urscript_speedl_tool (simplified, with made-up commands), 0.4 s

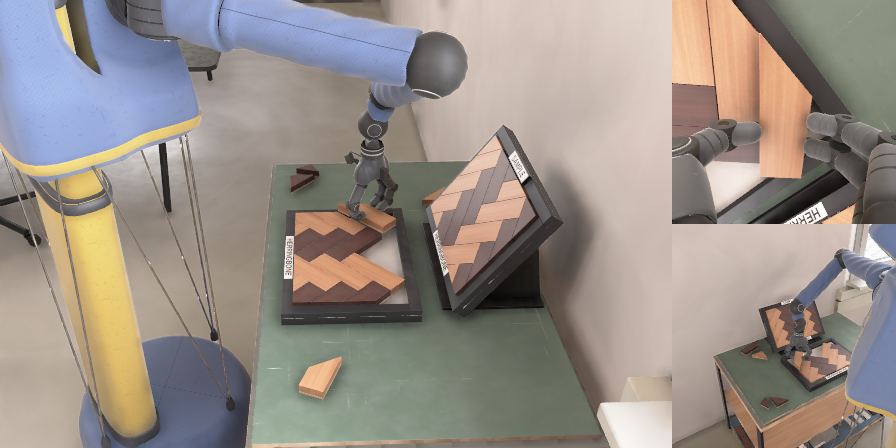R 88 1012 1579, 0 100 1, 68 -1 73, 45, tips 0 -35 159, 15 32 160, -15 32 160. Base. Camera 1094, 0 55 83, 100 0 0

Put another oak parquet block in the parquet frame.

speedl(in_tool([0.000, -0.006, 0.014, 0.00, -0.01, 0.01]), a=5)
rq_move(204)
set_thumb([0.000, 0.000, 0.000])
set_index([0.000, 0.000, 0.000])
set_middle([0.000, 0.000, 0.000])
set_base([0.000, 0.000, 0.000])
